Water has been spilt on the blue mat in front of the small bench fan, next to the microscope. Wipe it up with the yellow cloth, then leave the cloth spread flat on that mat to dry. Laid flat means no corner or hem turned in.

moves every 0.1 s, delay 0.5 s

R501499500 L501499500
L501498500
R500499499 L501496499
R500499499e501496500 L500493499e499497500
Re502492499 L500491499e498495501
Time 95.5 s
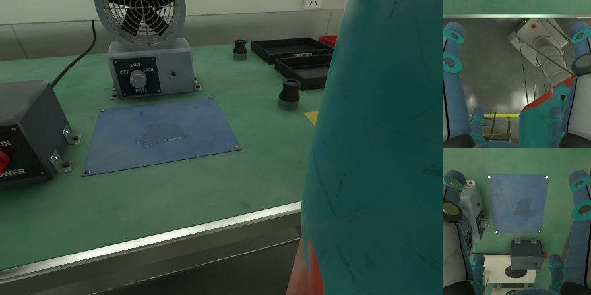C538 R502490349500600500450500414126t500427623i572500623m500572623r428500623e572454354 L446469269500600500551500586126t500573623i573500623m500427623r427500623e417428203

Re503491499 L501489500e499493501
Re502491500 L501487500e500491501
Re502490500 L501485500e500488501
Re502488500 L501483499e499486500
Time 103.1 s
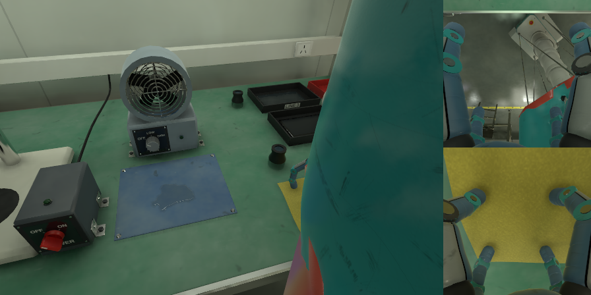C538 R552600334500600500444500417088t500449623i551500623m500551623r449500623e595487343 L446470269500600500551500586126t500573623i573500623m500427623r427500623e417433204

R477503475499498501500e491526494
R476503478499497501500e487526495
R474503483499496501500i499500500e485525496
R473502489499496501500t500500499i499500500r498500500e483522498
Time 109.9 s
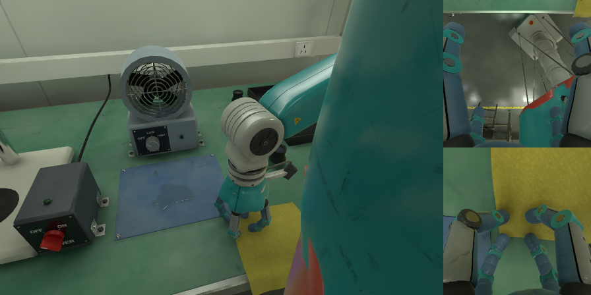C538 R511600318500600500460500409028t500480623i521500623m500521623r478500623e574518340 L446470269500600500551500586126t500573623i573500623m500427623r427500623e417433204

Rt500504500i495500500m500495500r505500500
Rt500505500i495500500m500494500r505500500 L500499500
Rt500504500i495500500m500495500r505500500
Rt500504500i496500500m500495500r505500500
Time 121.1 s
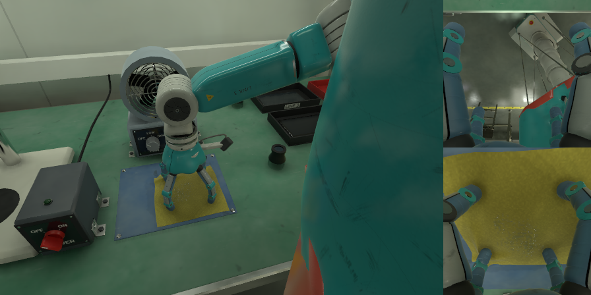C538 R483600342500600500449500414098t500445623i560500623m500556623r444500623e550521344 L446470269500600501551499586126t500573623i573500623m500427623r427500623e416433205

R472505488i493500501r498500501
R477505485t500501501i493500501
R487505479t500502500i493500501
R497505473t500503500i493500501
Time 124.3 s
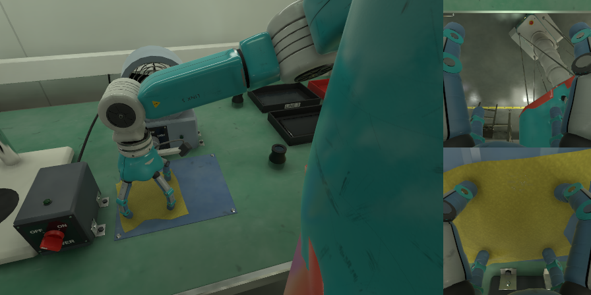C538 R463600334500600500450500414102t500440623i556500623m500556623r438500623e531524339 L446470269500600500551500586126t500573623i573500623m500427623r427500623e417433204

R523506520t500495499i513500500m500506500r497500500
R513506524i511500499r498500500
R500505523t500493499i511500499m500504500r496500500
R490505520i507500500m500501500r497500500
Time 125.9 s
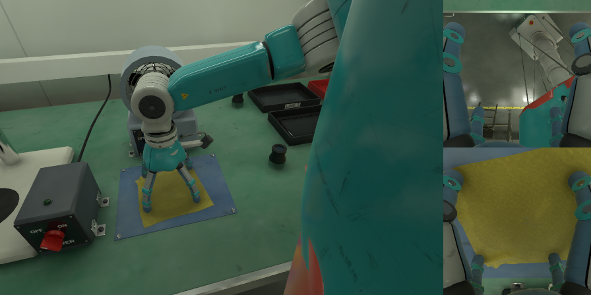C538 R474600342500600500449500414126t500426622i572500623m500570623r425500622e541522343 L446470269500600500551499586126t500573623i573500623m500427623r427500623e417433204

R500498499t500503501i496500501
hold
hold
hold
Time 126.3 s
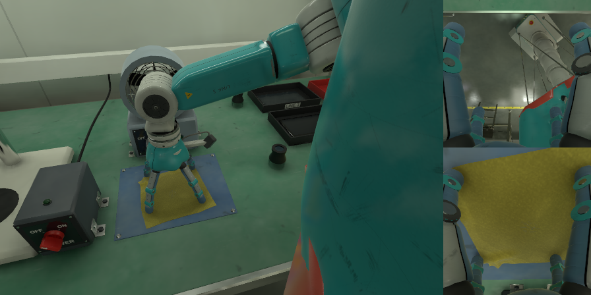C538 R475599342500600500449500414126t500427623i577500622m500573623r425500622e543522343 L446470269500600500551500586126t500573623i573500623m500427623r427500623e417433204

R501495500t500500501
R501489500t500499500
R502482501
R504476501t500498499
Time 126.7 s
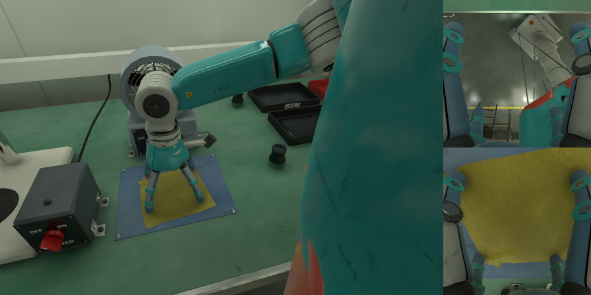C538 R475599341500600500449500414126t500429624i573500623m500573623r428500623e543522343 L446470269500600500551500586126t500573623i573500623m500427623r427500623e417433204

R511470503t500499499
R519466505
R524464506
R525464506
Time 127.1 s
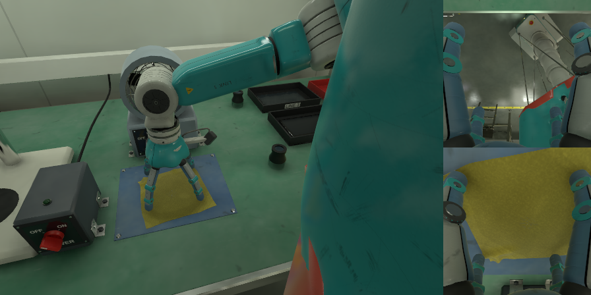C538 R475596341500600500449500414126t500429624i573500623m500573623r428500623e543521344 L446470269500600500551500586126t500573623i573500623m500427623r427500623e417433204

R525463507
R525465507
R523468506e521470508
R519473505
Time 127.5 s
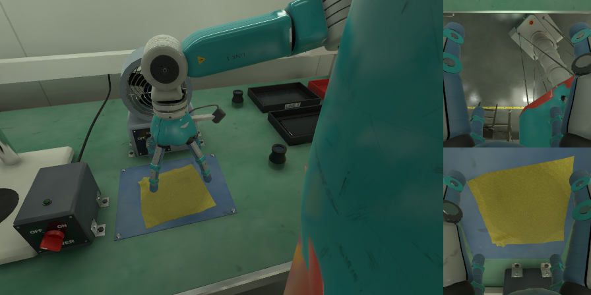C538 R480583343499600500449500414126t500428623i573500623m500573623r428500623e549515348 L446470269500600500551500586126t500573623i573500623m500427623r427500623e417433204

R513480504
R508488502
hold
R501498500
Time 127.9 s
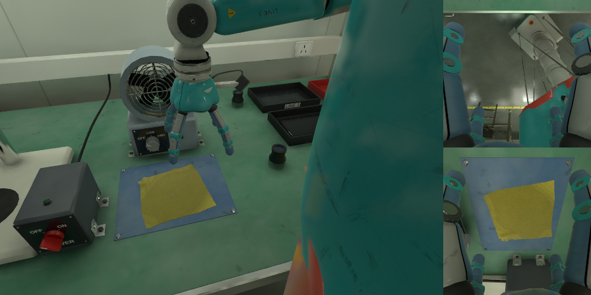C538 R491568346499600500449500414126t500428623i573500623m500573623r428500623e561503353 L446470269500600500551500586126t500573623i573500623m500427623r427500623e417433204

hold
hold
R498503498t500503501i496500502m500495502r504500502
R494508497500499500500t500509503i487500504m500487504r513500504
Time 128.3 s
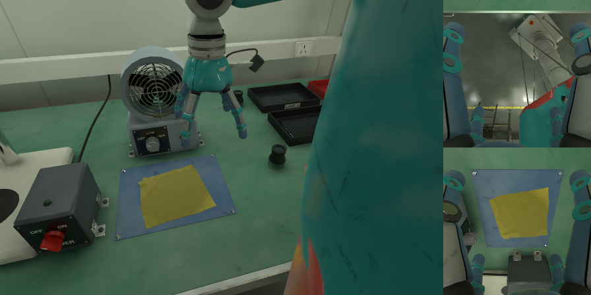C538 R495561347499600500450500414126t500428623i573500623m500573623r428500623e566495354 L446470269500600500551500586126t500573623i573500623m500427623r427500623e417433204

R490513496500498500500t500504501i495500501m500496501r504500501
R488516495500498500500t500510503i484500504m500484504r516500504
R487519494500498500500t500498498i504500497m500503497r496500497
R486518494500497500500t500500498i502500497m500502497r498500497
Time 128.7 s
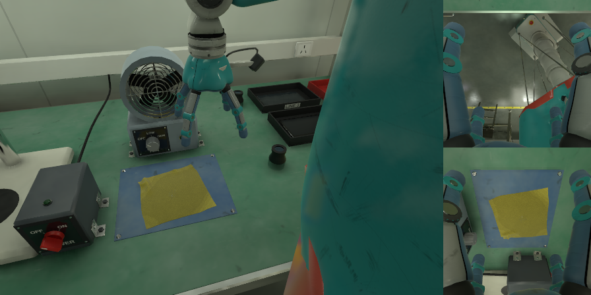C538 R495562347499600500450499414126t500428623i573500623m500573623r428500623e566495354 L446470269500600500551500586126t500573623i573500623m500427623r427500623e417433204

R487518494500497500500t500498498m500505497
R487518494500498500500t500503499i497500498m500499498r500500498
R487518495501498501500t500505499i497500499m500496499r503500499
R487518495501498501500t500506500i495500500m500496500r505500500
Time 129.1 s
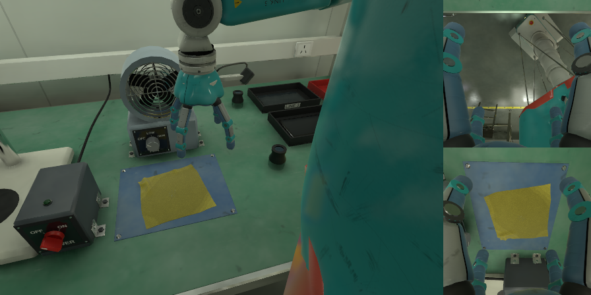C538 R491568346500600499452499412112t500436626i562500626m500562626r438500626e562500354 L446470269500600500551500586126t500573623i573500623m500427623r427500623e417433204

R487518494500498500500t500504500i495500500m500495500r505500500
R487518494500498500500t500507500i495500500m500494500r505500500
R486518494500497500500t500507500i495500500r505500500
R487518495t500508500i495500500m500495500r505500500
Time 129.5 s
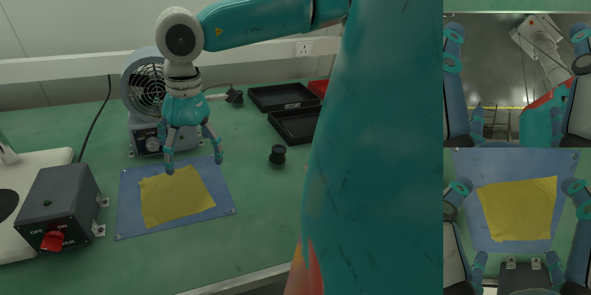C538 R485577343500600499455499411114t500436624i563500623m500564623r436500623e556507352 L446470269500600500551500586126t500573623i573500623m500427623r427500623e417433204

R490519496500498501500t500501500i495500500m500494500r505500500
R493521496i495500500r505500500
R497521498t500499500r504500500
R499519499t500502500r503500500
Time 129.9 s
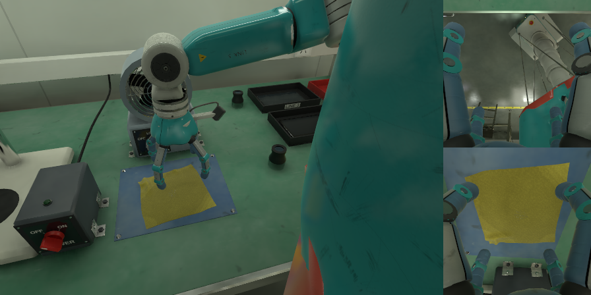C538 R479585341500600499458499409101t500443623i558500623m500557623r441500623e550514349 L446470269500600500551500586126t500573623i573500623m500427623r427500623e417433204

R500515500t500502500i496500500m500496500r504500500
R500510499t500507500i487500500m500487500r513500500
R501505500t500502500i500500501m500501500r501500500
R502506501500500500500t500504500i494500500m500496500r505500500
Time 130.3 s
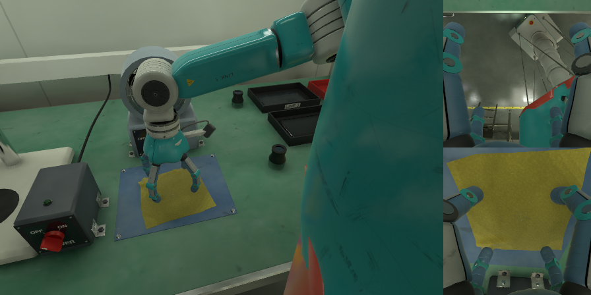C538 R475595340499600499460499408092t500446623i552500623m500552623r447500623e544519345 L446470269500600500551500586126t500573623i573500623m500427623r427500623e417433204

R505506506500501500500t500506500i490500500m500494500r506500500
R510506513500502500500t500505500i492500500m500494500r504500500
R515506520500503501500
R517506522500504500500t500502500i495500500m500495500r503500500
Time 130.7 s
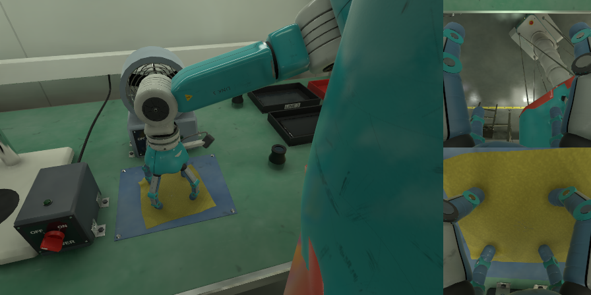C538 R474600340500600500460500408083t500448623i549500623m500545623r454500623e542522343 L446470269500600500551499586126t500573623i573500623m500427623r427500623e416434204

R511506518500504500500i496500501r503500500
R502506513500504500500i498500501m500496500
R490506506500503500500t500497501i501500501m500499500r499500500
R480506499500502500500i502500501m500502500r496500501
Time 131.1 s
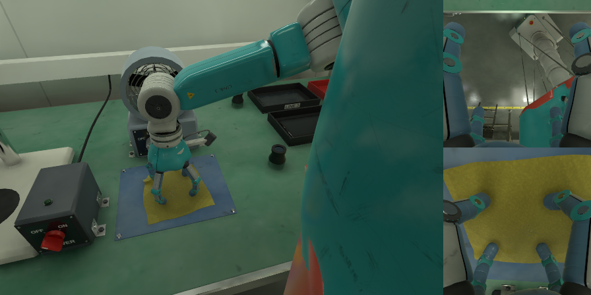C538 R476600343500600500459500409074t500456623i543500622m500543623r458500623e543521344 L446470269500600500551499586126t500573623i573500623m500427623r427500623e417434205

R473506494500502500500t500491501i509500501m500511501r487500501
R471506491500502501500t500497501i503500501m500507501r493500501
R476506491500502501500t500492500i508500500m500514500r485500500
R483506491t500496500i503500501m500511500r489500500
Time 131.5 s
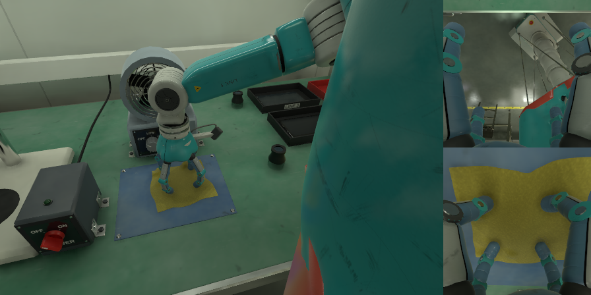C538 R478600349500600500453500412069t500458622i542500622m500541623r461500622e545520345 L446470269500600501551499586126t500573623i573500623m500427623r427500623e416434205

R494506492499501501500t500492499i507500500m500516499r484500499
R504505493t500496499i504500500r489500499
R512506493500501500500t500491499i510500500m500514498r486500498
R517505493t500494500i509500501m500501500r498500500
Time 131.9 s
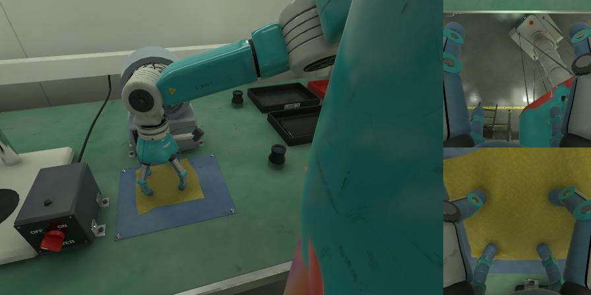C538 R467600347500600500451500413081t500450624i551500623m500545623r455500623e535521343 L446470269500600500551499586126t500573623i573500623m500427623r427500623e416434204

R520505494t500490499i516500500m500501500r499500500
R521505495t500496499i514500500m500497501r504500501
R521505495t500492499i518500499m500503501r498500501
R520505495t500500501m500501501r499500501
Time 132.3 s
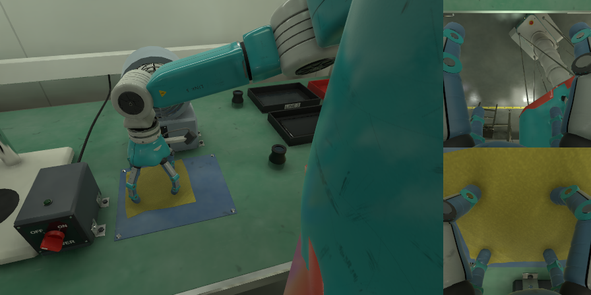C538 R465600345500600499450499413102t500444623i552500622m500559623r441500623e532522341 L446470269500600500551500586126t500573623i573500623m500427623r427500623e417433204

R520505495t500498501i515500497m500505500r494500501
R520505495t500501501i511500497m500503500
R514503497t500498501i512500496m500505500r493500500
R508501498t500498501m500504500r494500500
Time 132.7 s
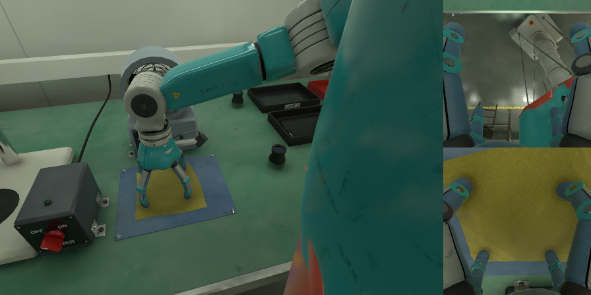C538 R471600343500600499450500414112t500435622i561500623m500561623r438500622e538522342 L446470269500600500551499586126t500573623i573500623m500427623r427500623e417433204

R504499499t500497500m500505500r493500499
R503496500t500498500i495500502
R503487500i492500503m500502500r499500499
R504477501i491500503m500499500r502500500
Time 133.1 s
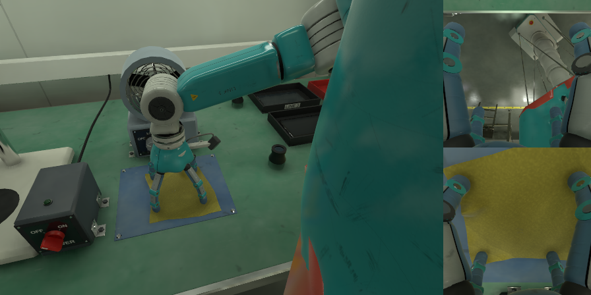C538 R477600341500600500450500414119t500433623i571500623m500565623r434500623e545522343 L446470269500600500551499586126t500573623i573500623m500427623r427500623e417434204

R504472501t500501500r503500500
R504473501
R503478501
R502484501
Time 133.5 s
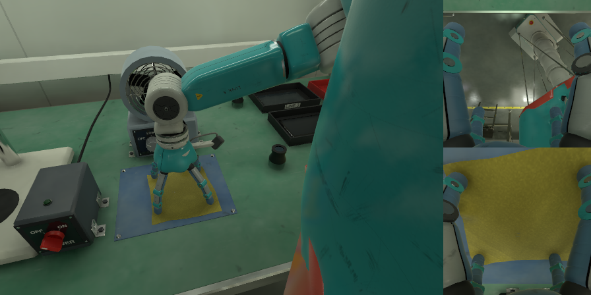C538 R479599341500600500450500414126t500430623i577500621m500571623r427500623e547521343 L446470269500600500551500586126t500573623i573500623m500427623r427500623e417433204

R501491500
hold
hold
hold
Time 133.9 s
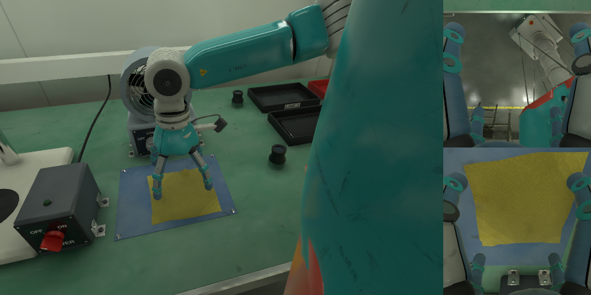C538 R480588341500600500449500414126t500430623i570500623m500570623r430500623e549517347 L446470269500600500551500586126t500573623i573500623m500427623r427500623e417433204

R500501500t500503501i496500501m500496501r505500501
R500503501t500509502i486500503m500486503r514500503
R499505501t500505501i496500501m500496501r504500501
R499506501t500512502i482500503m500482503r518500503
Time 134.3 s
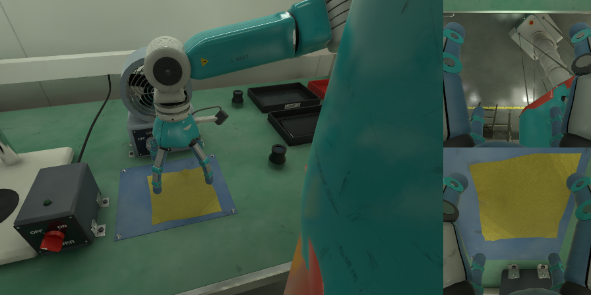C538 R480585341500600500450500414126t500430623i570500623m500570623r430500623e550515348 L446470269500600500551500586126t500573623i573500623m500427623r427500623e417433204

R499506502t500498498i502500498m500502498r499500498
R499506502t500500498i501500498m500501498r500500498
R499506501t500498498i503500497m500504497r497500497
R500506501t500504500i499500499m500499499r501500499
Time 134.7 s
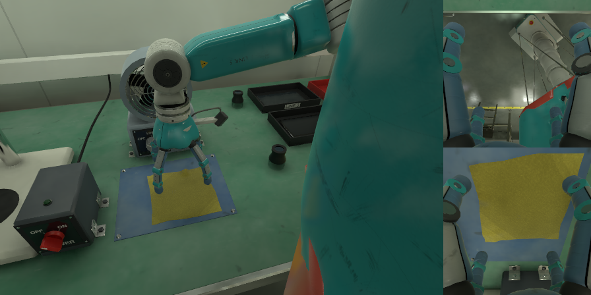C538 R480587342500600500449500414114t500435624i563500625m500563625r437500624e550516348 L446470269500600500551500586126t500573623i573500623m500427623r427500623e417433204

R500505501t500506500i496500499m500497499r504500499
R500505501t500507500i495500500m500495500r505500500
R499506502i495500500m500495500r505500500
R499506502i494500500m500495500r506500500
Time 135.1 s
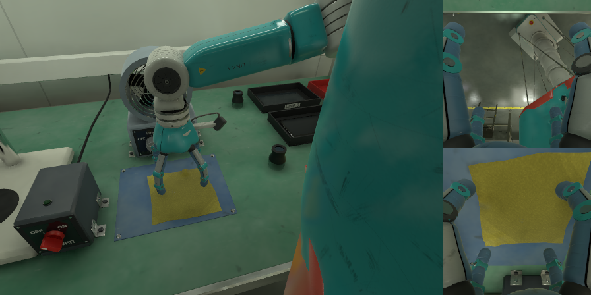C538 R479590343500600500450500414109t500438623i560500624m500560624r441500624e549517347 L446470269500600500551500586126t500573623i573500623m500427623r427500623e417433204

R499506501i495500500m500495500
R499505501t500505500i495500500m500495500r506500500
R499505502t500503500i495500500m500495500r505500500
R499506502t500503500i495500500m500495500r505500500
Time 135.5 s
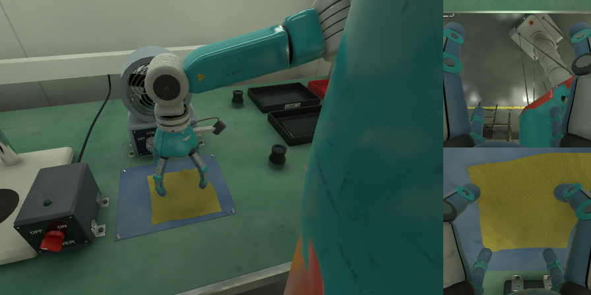C538 R479593343500600500450500414099t500444623i556500623m500557623r445500623e548518346 L446470269500600500551500586126t500573623i573500623m500427623r427500623e417433204

R499507501t500502500i496500500m500495500
R500507500t500503500
R501508500t500504500m500498500
R501508500t500504500
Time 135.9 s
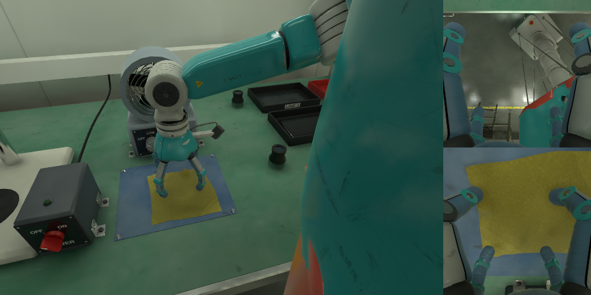C538 R479596344500600500449500414090t500448623i551500623m500551623r451500623e547519345 L446470269500600500551500586126t500573623i573500623m500427623r427500623e417433204

R501506500t500504500i492500500m500492500r508500500
Rt500510500i482500499m500483498r517500498
R502506503t500514499i477500497m500478496r522500496
R503506507t500511499i482500498m500484498r515500498
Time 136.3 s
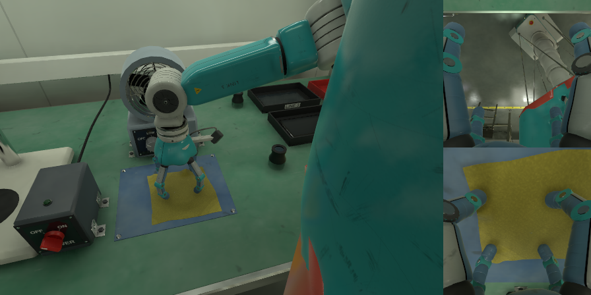C538 R478599345500600500450500414082t500451623i546500623m500546623r454500623e546521344 L446470269500600500551500586126t500573623i573500623m500427623r427500623e417433204

R503505508t500509499i490500499m500492499
R503504508t500505500m500498501r502500501
R503504509i500500501m500500501r500500501
R504504510m500501501r499500501
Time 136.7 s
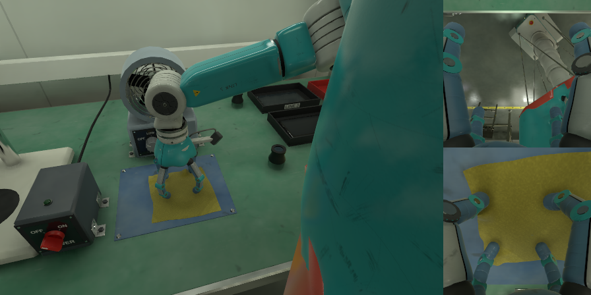C538 R478600345500600500449500414070t500455623i541500622m500538622r463500622e545521344 L446470269500600500551499586126t500573623i573500623m500427623r427500623e416434204

R505504511t500495502i505500502m500505502r494500502
R505504510t500495502i507500502m500507502r492500502
Rt500486502i518500502m500517502r481500502
R503505503t500482502i521500502m500520501r478500501
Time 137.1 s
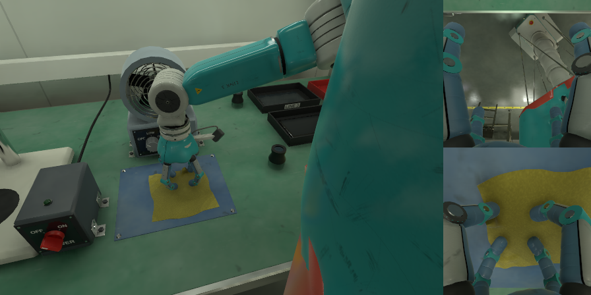C538 R479600349500600501449501414045t500468621i527500621m500527621r474500621e546520344 L446470269500600500551499586126t500573623i573500623m500427623r427500623e416434204

Rt500481501i523500501m500521500r477500500
Rt500484501i521500501m500519500r480500500
Rt500488500i521500500m500515499r485500499
Ri520500500r496500500
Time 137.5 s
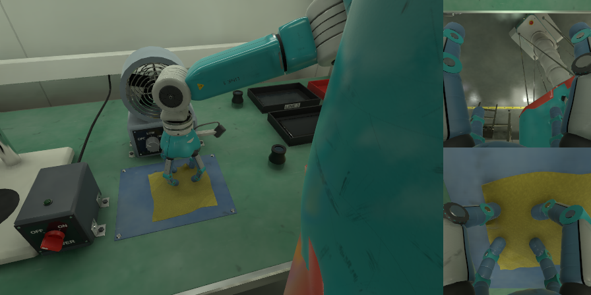C538 R479600352499600500450500414050t500467621i530500622m500531622r470500622e546520345 L446470269500600500551499586126t500573623i573500623m500427623r427500623e416434204

R505506499i519500499m500499500r505500500
Rt500503500i496500501m500491501r508500501
Rt500515499i479500498m500479500r519500500
Rt500524498i466500494m500469497r528500497
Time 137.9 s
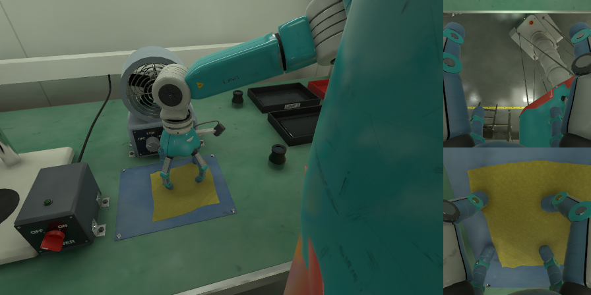C538 R479600353500600500450500414086t500452623i542500622m500551623r447500623e546519345 L446470269500600500551499586126t500573623i573500623m500427623r427500623e417434204

Rt500523497i467500492m500470495r529500495
Rt500515497i481500494m500480496r519500496
Rt500501501i500500501m500497500r502500500
Rt500486503i521500506m500516503r484500503
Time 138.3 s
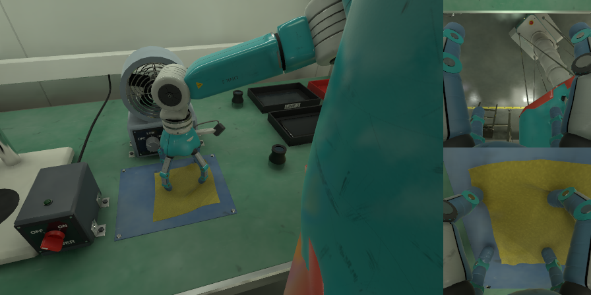C538 R479600353500600500450500414091t500448623i548500622m500553623r449500623e546519345 L446470269500600500551499586126t500573623i573500623m500427623r427500623e417433204

Rt500479504i533500507m500526504r475500504
Rt500478503i529500504m500526503r476500502
Rt500480501i523500502m500524501r479500500
Rt500485500i521500501m500520500r485500499
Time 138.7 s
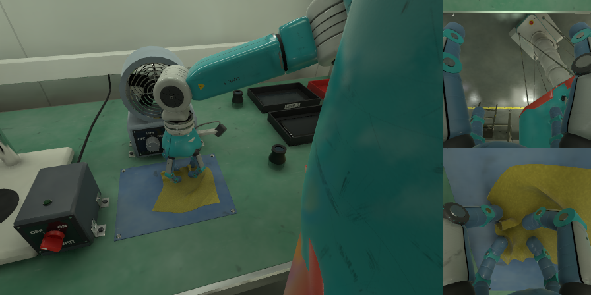C538 R480601353500600501449501414039t500472619i516500616m500524619r476500619e546519345 L446470269500600500551500586126t500573623i573500623m500427623r427500623e417433204

Rt500488500i521500500m500518499r496500500
Rt500493500i523500500m500514499r502500500
Rt500504500i522500500r505500501
Rt500505500i521500499m500500501r501500500
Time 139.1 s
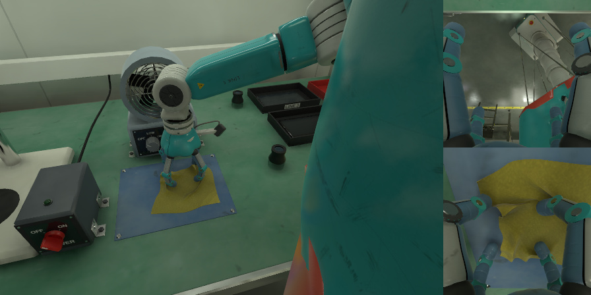C538 R479600353499600501450500414074t500454623i537500622m500542623r454500623e546519345 L446470269500600500551499586126t500573623i573500623m500427623r427500623e416433204

Ri517500499m500494501
Rt500500501i513500499m500494501r498500501
Rt500499500i507500499
R504504498t500498501i503500500r497500501
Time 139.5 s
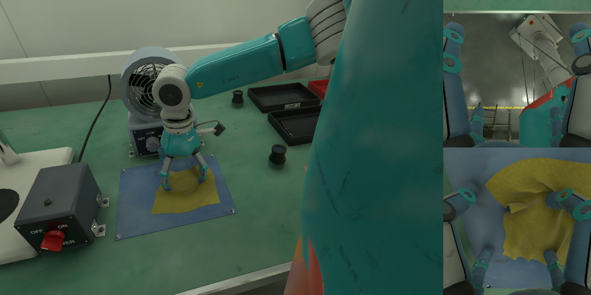C538 R479600353500600500449500414104t500442623i549500622m500560622r446500623e546519345 L446470269500600500551499586126t500573623i573500623m500427623r427500623e417433204

R504503499i499500500r497500500
R504501499t500497501i498500501m500499501r496500500
R504499499t500497500i496500501e501497503
R503498499t500497500i492500502r499500500
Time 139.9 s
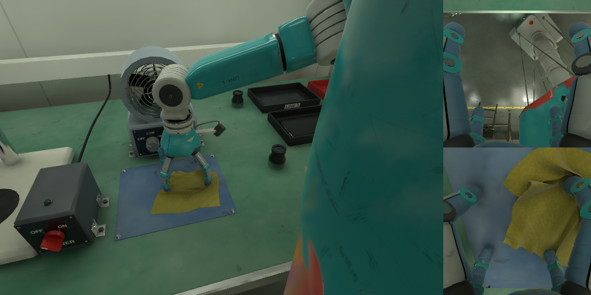C538 R479600353499600500450500414100t500445623i567500622m500558623r446500623e546519345 L446470269500600500551499586126t500573623i573500623m500427623r427500623e417433204

Ri492500501
Rt500501500
Ri496500500m500501500
hold
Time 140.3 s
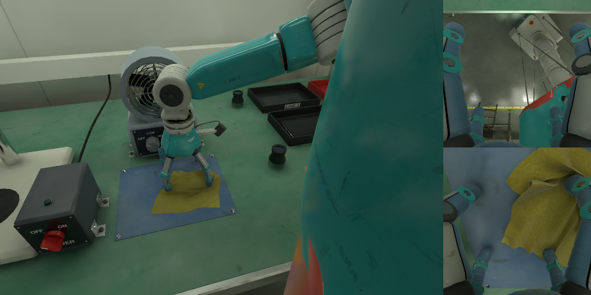C538 R480600353500600501450500414100t500443624i567500622m500557623r443500624e547519345 L446470269500600500551500586126t500573623i573500623m500427623r427500623e417433204

R501498500
R501493500
R501486500t500499500i501500500m500501500r499500500
R503478499
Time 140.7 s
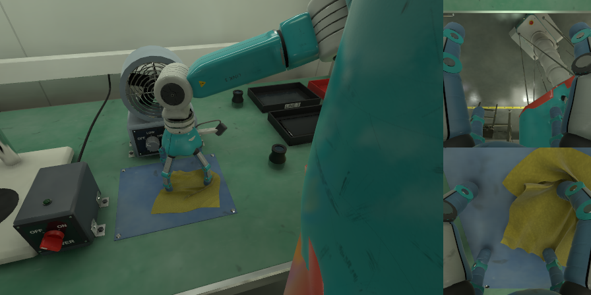C538 R480599352500600500450500414102t500441623i559500623m500557624r442500624e547518346 L446470269500600500551500586126t500573623i573500623m500427623r427500623e417433204

R507470499t500495500i505500500m500505500r495500500
R515463498t500495500m500505500
R523459496
R526457496t500494500i506500500m500507500r494500500
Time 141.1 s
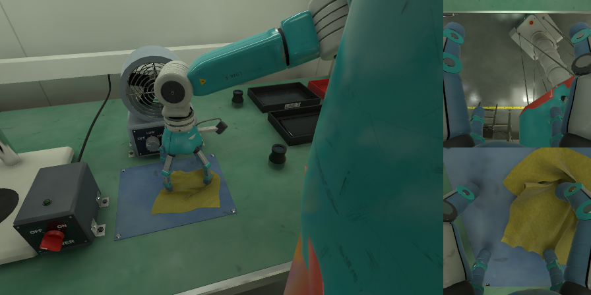C538 R481598353500600500449500414102t500442623i558500623m500557624r442500624e547518346 L446470269500600500551500586126t500573623i573500623m500427623r427500623e417433204

R526457496t500497500i503500500m500503500r497500500
R525460496t500492500i508500500m500508500r492500500
R522465496t500498500i503500500m500502500r498500500
R516474497t500494499i506500500m500506499r494500499
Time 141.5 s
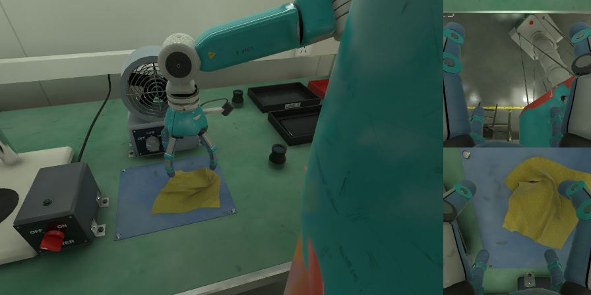C538 R485584352499600500449500414110t500438624i562500623m500562624r438500624e553512350 L446470269500600500551500586126t500573623i573500623m500427623r427500623e417433204

R510484498
R504492499t500497500
hold
hold
